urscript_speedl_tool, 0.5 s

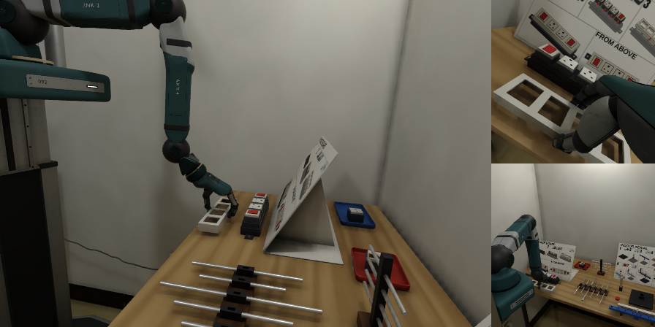R -65 323 796, 5 97 25, 98 0 -18, 52, tips 15 12 125, 20 79 125, 4 79 126. Base. Camera 1115, 1 21 98, 100 -5 0

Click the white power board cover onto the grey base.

speedl(in_tool([0.058, 0.095, -0.118, 0.00, 0.00, 0.00]), a=5)
rq_move(157)
set_thumb([0.000, 0.000, 0.000])
set_index([0.000, 0.000, 0.000])
set_middle([0.000, 0.000, 0.000])
set_base([0.000, 0.000, 0.000])
